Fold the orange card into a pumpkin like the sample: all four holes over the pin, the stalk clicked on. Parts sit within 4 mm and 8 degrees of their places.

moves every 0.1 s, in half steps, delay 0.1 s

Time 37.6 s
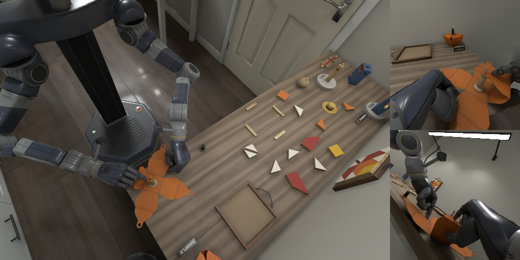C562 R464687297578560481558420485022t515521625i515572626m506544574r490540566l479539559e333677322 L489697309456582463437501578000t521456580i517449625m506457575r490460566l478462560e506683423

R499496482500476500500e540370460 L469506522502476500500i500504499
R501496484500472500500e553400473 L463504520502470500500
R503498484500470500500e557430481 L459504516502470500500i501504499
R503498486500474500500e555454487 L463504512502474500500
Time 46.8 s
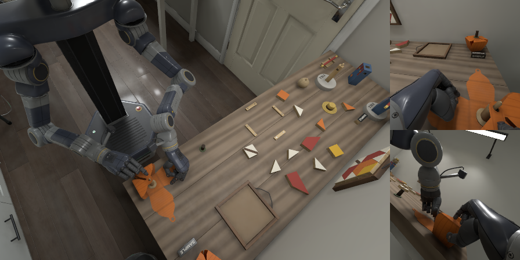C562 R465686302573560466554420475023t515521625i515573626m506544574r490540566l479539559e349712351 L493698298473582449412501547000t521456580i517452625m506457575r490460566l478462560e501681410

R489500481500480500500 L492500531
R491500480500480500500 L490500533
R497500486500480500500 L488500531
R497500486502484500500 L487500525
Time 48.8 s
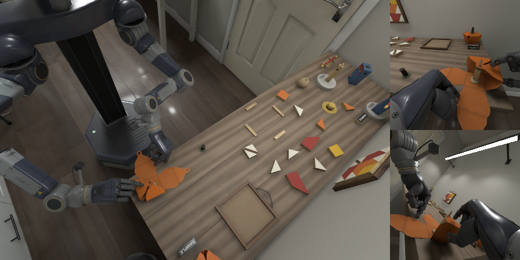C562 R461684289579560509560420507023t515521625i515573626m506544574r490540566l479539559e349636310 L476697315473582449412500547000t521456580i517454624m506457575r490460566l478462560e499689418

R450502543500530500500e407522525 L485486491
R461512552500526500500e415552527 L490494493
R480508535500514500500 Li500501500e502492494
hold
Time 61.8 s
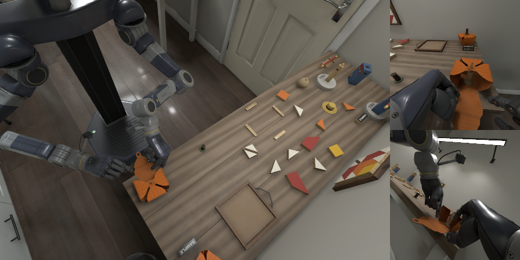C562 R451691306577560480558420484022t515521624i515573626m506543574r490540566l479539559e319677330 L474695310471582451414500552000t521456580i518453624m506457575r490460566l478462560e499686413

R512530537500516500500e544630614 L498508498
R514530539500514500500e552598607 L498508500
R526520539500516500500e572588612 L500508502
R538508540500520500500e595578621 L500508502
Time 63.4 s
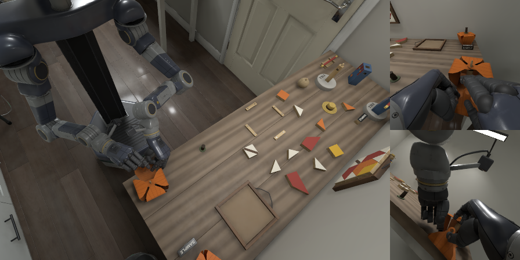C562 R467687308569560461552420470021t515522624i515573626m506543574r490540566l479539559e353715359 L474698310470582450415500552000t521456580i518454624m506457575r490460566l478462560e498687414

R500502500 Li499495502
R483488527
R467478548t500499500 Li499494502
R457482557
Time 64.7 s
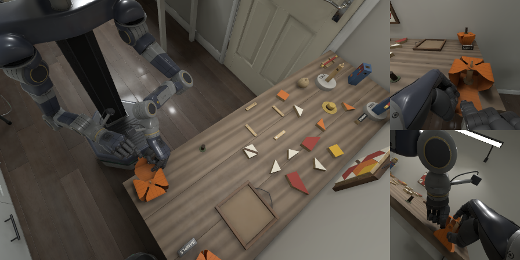C562 R459684320570560461552420470021t515522624i515573626m506543574r490540566l479539559e352719375 L474697310470582450415500552000t521456580i517453624m506457575r490460566l478462560e498687414

Li499498501
hold
R498500500 Li499497501
hold
R500500500 Li499496501
R495512510500500502500 L498496502500502500500i499497501
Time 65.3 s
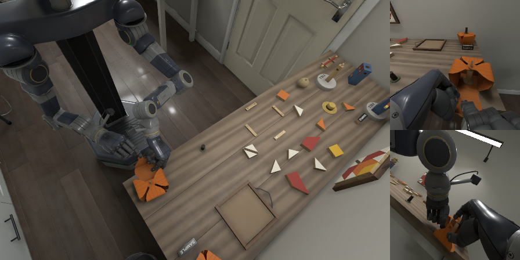C562 R459684319570560461552420470021t515522624i515573626m506543574r490540566l479539559e352719375 L474697310470582450415500552000t521456580i517453624m506457575r490460566l478462560e498687414

R489510523500500500500e548506607 L500478504500504500500
R486504533e581494652 L502458504500506500500i499497501
R486516533500496500500e553484619 L506434504i500501500
R489530523498492500500e511486561 L508418498i500502499
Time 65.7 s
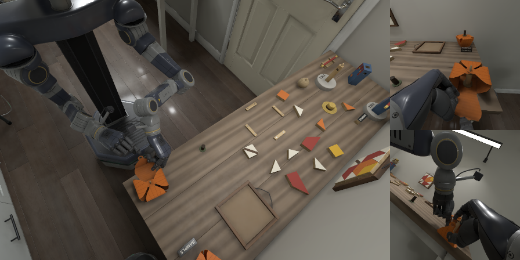C562 R457686324570560461552420470021t515522624i515573626m506543574r490540566l479539559e362719395 L474691310469582452416500555000t521456580i517450625m506457575r490460566l478462560e500685413

R492534506498494500500e495492526 L513424473
R498534498e497496514 L521446451
R502530496e498498504 L527476440
R504526494e496500496 L527500442i500498501
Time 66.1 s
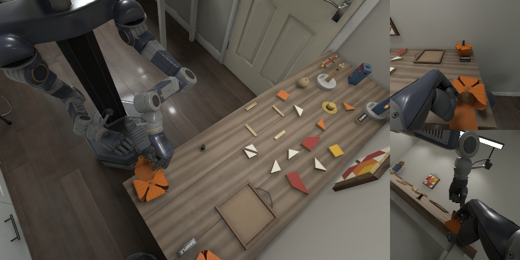C562 R456694326571560463553420472021t515522624i515573626m506543574r490540566l479539559e363717405 L478677303469582452416500555000t521456580i518454624m506457575r490460566l478462560e502675406

R503518490e495504486 L518518463
R505514484e495506474 L505524486
R513508473e491512452 L500522498
R518502463500504500500 L498514500
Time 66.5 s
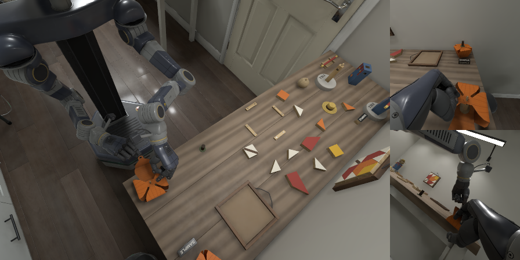C562 R458698322571560463553420472021t515522624i515573626m506543574r490540566l479539559e362717403 L481681296468582452416500555000t521456580i518452624m506457575r490460566l478462560e500673402

R521500455
R523496453500504500500 L498502502
R516484465500506500500i500500499
R511470481 Li499499500
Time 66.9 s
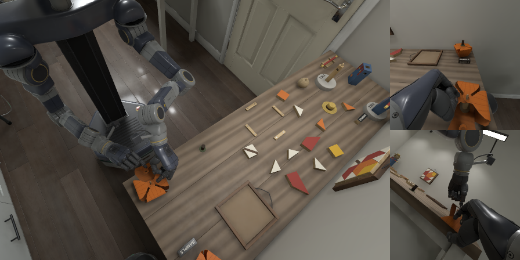C562 R463698312569560461553420471021t515522624i515572626m506543574r490540566l479539559e355720381 L481682296469582451416500555000t521456580i518453624m506457575r490460566l478462560e500674403

R507462490500504498500 Li499499500
R505458488500506500500
R507458484500506500500
R509462481500506500500
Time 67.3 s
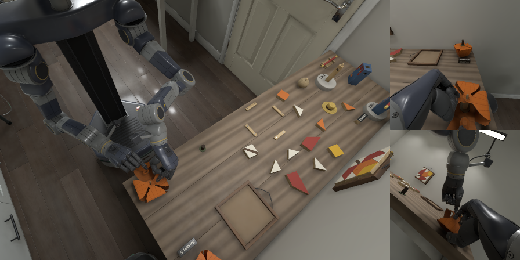C562 R464689309568560459552420469022t515521624i515572625m506544574r490540566l479539559e355718370 L481682296469582452416500555000t521456580i517454624m506457575r490460566l478462560e500674403

R509468481 Li499497501
R509474481500504498500
R509480481t501500500
R507486482500502500500 Li499497501
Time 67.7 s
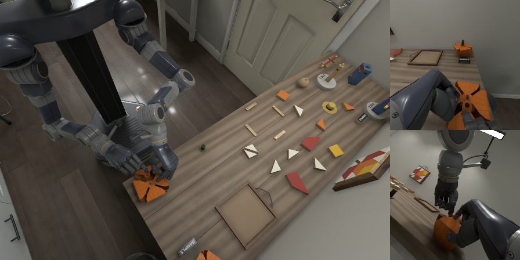C562 R467683304567560456550420467022t515521624i515572625m506544574r490540566l479539559e359716361 L481682296469582452416500555000t521456580i517453624m506457575r490460566l478462560e500674403

R505492486 Li499497501
R504496492
Rt499500500
R500498500 Li499497501
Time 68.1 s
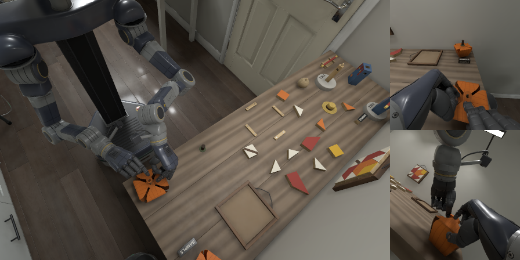C562 R468681301567560456550420467022t516521625i515572625m506544574r490540566l479539559e360715356 L481682296469582452416500555000t521456580i517453624m506457575r490460566l478462560e500674403

hold
hold
R500500498 Li499497501
R500500496
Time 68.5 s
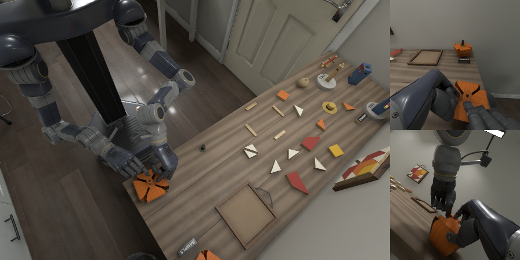C562 R468681301567560456550420467022t515521625i515572625m506544574r490540566l479539559e360715356 L481682296469582452416500555000t521456580i517452624m506457575r490460566l478462560e500674403

R500506496
R500512496 Li499496501
R502514498
R500516500
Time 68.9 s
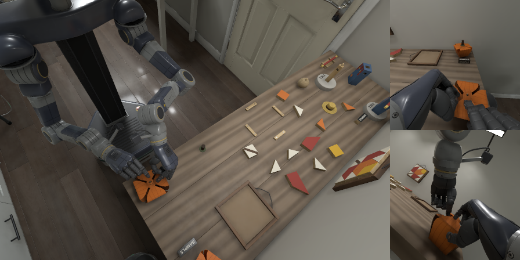C562 R468683300567560456550420467022t515521625i515572625m506544574r490540566l479539559e360715356 L481682296469582452416500555000t521456580i517452625m506457575r490460566l478462560e500674403

R498516504
R498516504
R496508508500498500500
R493498512500496500500i500500501 Li499495501
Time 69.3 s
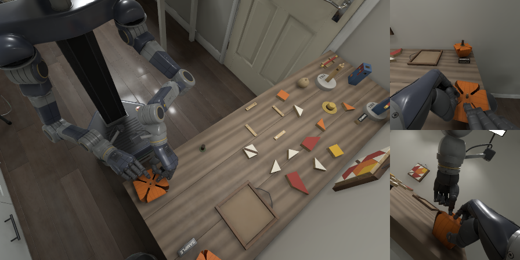C562 R468687300567560456550420467022t515521625i515573625m506544574r490540566l479539559e359716359 L481682296469582452416500555000t521456580i517453624m506457575r490460566l478462560e500674403

R491486513500496500500
R489472511
R483450511i500499500 L500496502500498500500i499494502
R473432512 L502486502500496500500
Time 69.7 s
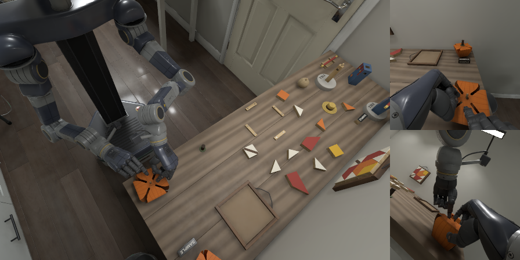C562 R466682303568560458551420468022t515521625i515573626m506544574r490540566l479539559e358716359 L481682296469582452416500555000t521456580i517453624m506457575r490460566l478462560e500674403

R468428506e496482456 L508462506
R462432498 L521440515i500501500
R442442493 L546438529494498498500i501504499e527478522
R421452488 L566446542488494499500i501504499e535492544
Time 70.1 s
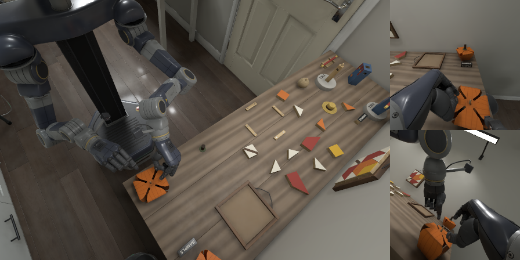C562 R458668303568560458551420468022t515521625i515573626m506544574r490540566l479539559e357712351 L485673298470581450415501553000t521456580i517448626m506457575r490460566l478462560e501671402

R409464487 L575456556488492499500
R405474485 L574464562490494499500
R411484485 L568472568492494498500i500501500
R425490488 L564478574494492500500e522514563
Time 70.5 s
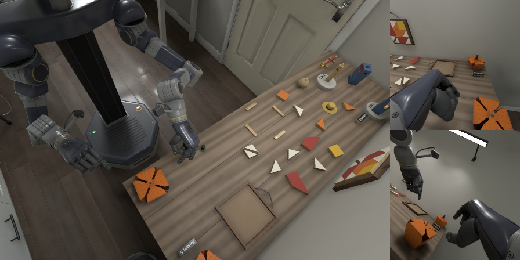C562 R438660300568560457551420468022t515521625i515573626m506544574r490540566l479539559e347711351 L502664309473577442413506548000t521456580i517451625m506457575r490460566l478462560e508671413

R458494494 L561488581496492500500e520516569
R486496499 L557496585498492502500e512522569
L549504589502490504500e506524568
L543512592504490506500e500526566
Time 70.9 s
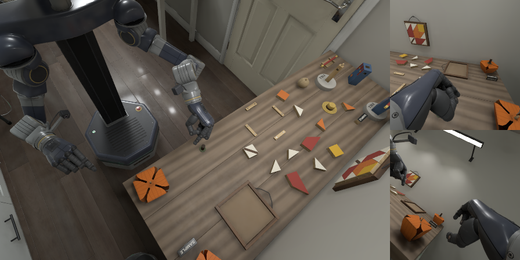C562 R430659298568560458551420468022t515521625i515573626m506544574r490540566l479539559e343711354 L515662327477575439410506542000t521456580i517452625m506457575r490460566l478462560e512676428

L535518592504490506500e496528566
L527520587504490508500e491526561
L515514553
L505504518502498502500
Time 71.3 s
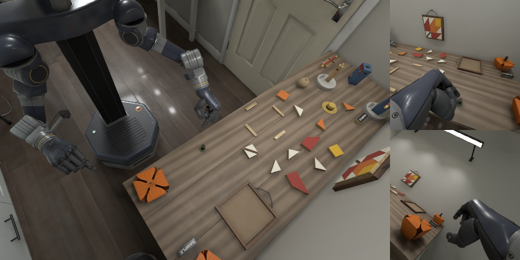C562 R431659298568560458551420468022t515521625i515573626m506544574r490540566l479539559e343711353 L522666346478576439406501535000t521456580i517452625m506457575r490460566l478462560e511682443

hold
L498498498
hold
hold
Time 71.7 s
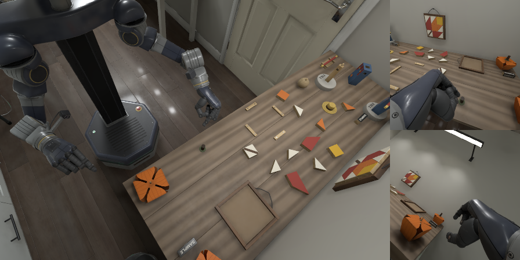C562 R431659298568560458551420468022t515521625i515573626m506544574r490540566l479539559e343711353 L523667347477576440406500535000t521456580i517452625m506457575r490460566l478462560e510682444

hold
L498498500
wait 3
Lt500500502i499497501
Lt500501515i498483504
Lt497517537i497463504
Lt495545541i499454500l501500500
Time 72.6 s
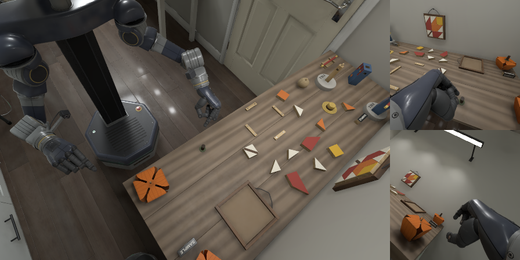C562 R431659298568560458551420468022t515521625i515573626m506544574r490540566l479539559e343711353 L522666346477576440406500535000t521456589i516442627m506457575r490460566l478462560e511682444

Lt495551527i500460496
Lt497538508i500476495
Lt499519498
Li500496499
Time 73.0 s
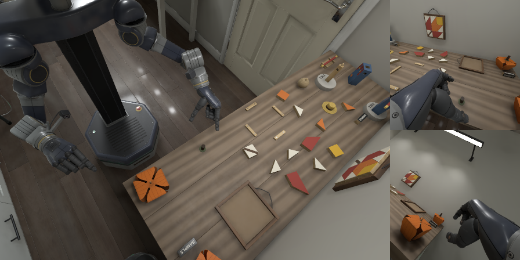C562 R431659298568560458551420468022t515521625i515573626m506544574r490540566l479539559e343711353 L522666346477576440406500535065t515507624i515397625m506457575r490460566l478462560e510682444

hold
L498500500t500497501i500501501
L504524492t500487501i500510501
L513560479t500485501i500511502
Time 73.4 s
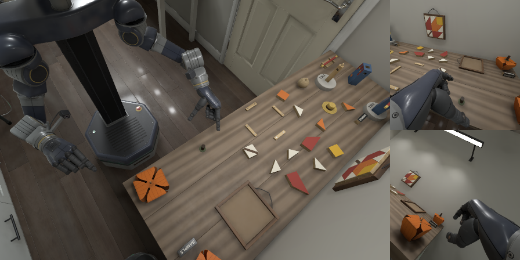C562 R431659298568560458551420468022t515521625i515573626m506544574r490540566l479539559e343711353 L523667346478576439406500535068t515510624i515395624m506457575r490460566l478462560e510682444

L519580473i500512501
L521582473t500491500i500512500e472538506
L513558481t500488500i500511500e482524505
L504522494t500487500i500510500
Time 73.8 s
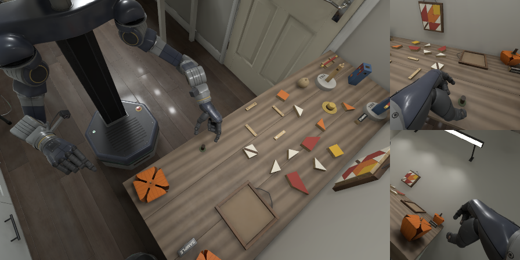C562 R431659298568560458551420468022t515521625i515573626m506544574r490540566l479539559e343711353 L527684340477577440406500535044t515494625i515413626m506457575r490460566l478462560e505690444

Lt500494500i500507500
Lt500487498i501515498m500500498r500499498l501499499
Lt500499500i500503500m500499500r500499500l501499500
Lt500499500i500502500
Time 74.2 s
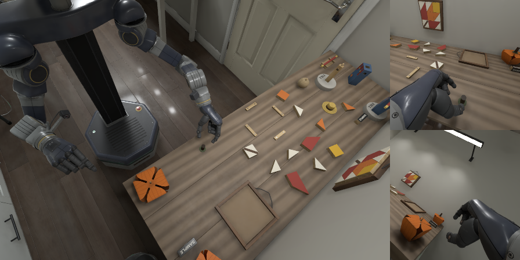C562 R431659298568560458551420468022t515521625i515573626m506544574r490540566l479539559e343711353 L527685340477576440406500535023t515480624i516426625m506457574r490460565l479461559e504692445

L498504498m500500501r500500501
L493526486
L489544477
L491542478
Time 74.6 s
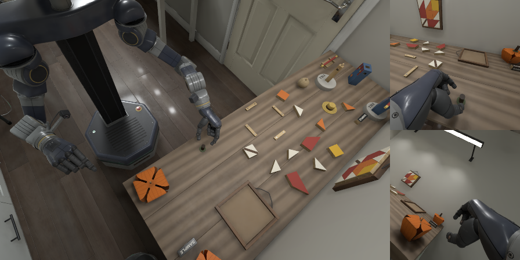C562 R431659298568560458551420468022t515521625i515573626m506544574r490540566l479539559e343711353 L526689338477576440406500535026t515482625i515425625m506457574r490459566l479461559e503693444

L493526486
L496512494
hold
hold
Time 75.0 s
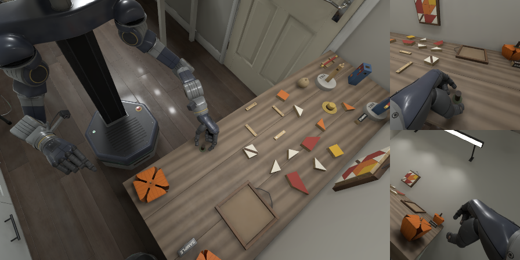C562 R431659298568560458551420468022t515521625i515573626m506544574r490540566l479539559e343711353 L525694335477576440406500535026t515482624i515425625m506457574r490459566l479461560e501696443

Lt500498500
L498500500t500494500i500505500
L498502500
L498502500t500495500i500505500
Lt500496500i500505500
Lt500496500i500505500
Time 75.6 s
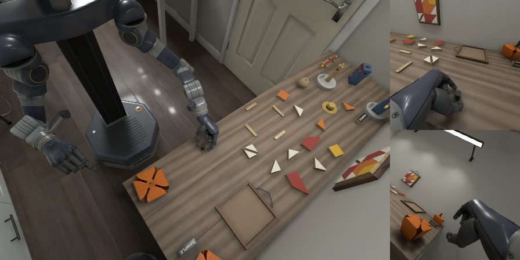C562 R431659298568560458551420468022t515521625i515573626m506544574r490540566l479539559e343711353 L525695335478576440406500535018t515476624i516429625m506457574r490459566l479461560e500696443

Lt500496500i500505500
Lt500495500i500505500
Lt500495500i500505500
Lt500496500i500505500
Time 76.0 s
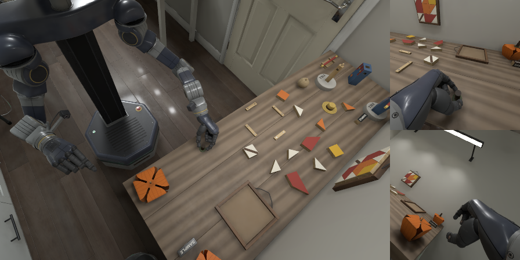C562 R431659298568560458551420468022t515521625i515573626m506544574r490540566l479539559e343711353 L525695335477576440406500535011t516472625i516435626m506457574r490459566l479461560e500696443

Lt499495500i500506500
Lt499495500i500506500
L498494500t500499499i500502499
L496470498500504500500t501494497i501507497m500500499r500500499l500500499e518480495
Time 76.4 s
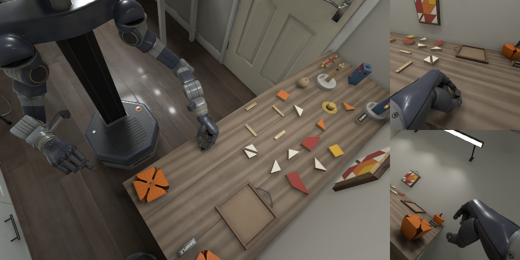C562 R431659298568560458551420468022t515521625i515573626m506544574r490540566l479539559e343711353 L525695335477576440406500535004t515467625i516440626m506457574r490459566l479461560e500696443

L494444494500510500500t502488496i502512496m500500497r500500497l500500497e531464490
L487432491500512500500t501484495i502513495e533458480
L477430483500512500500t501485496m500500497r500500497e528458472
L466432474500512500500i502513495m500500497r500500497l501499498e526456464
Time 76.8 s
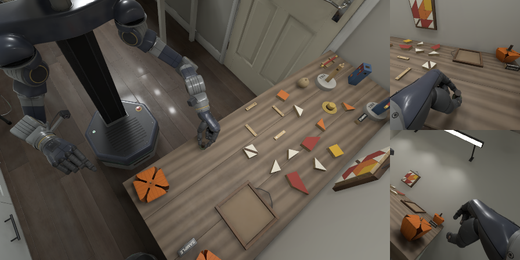C562 R431659298568560458551420468022t515521625i515573626m506544574r490540566l479539559e343711353 L524685333474576441408500540003t515467624i516441625m506456572r490460564l479461557e505690440

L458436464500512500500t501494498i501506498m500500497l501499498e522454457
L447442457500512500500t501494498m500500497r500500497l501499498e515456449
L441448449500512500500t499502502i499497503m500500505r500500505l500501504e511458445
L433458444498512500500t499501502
